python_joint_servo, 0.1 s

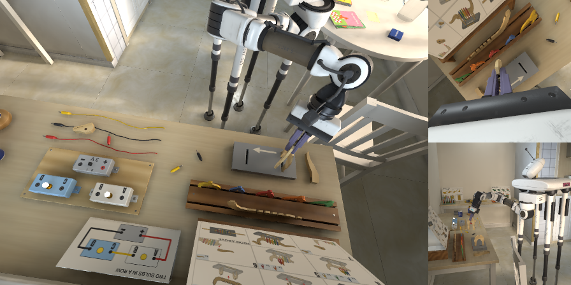R joints 91 105 -73 113 88 -95 -100, 646 -290 971, 21 -31 -93, -83 -56 0, 5. Torso joints 529. Base. Camera 774 -615 1432, -41 25 -88, 38 92 8
arm.servo_j([1.590, 1.829, -1.281, 1.981, 1.543, -1.660, -1.751])
arm.gripper.move(0.005)
torso.move(0.529)
base.move(0.000, 0.000, 0.000)

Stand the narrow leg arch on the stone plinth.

arm.servo_j([1.741, 1.749, -1.257, 2.089, 1.525, -1.605, -1.960])
arm.gripper.move(0.000)
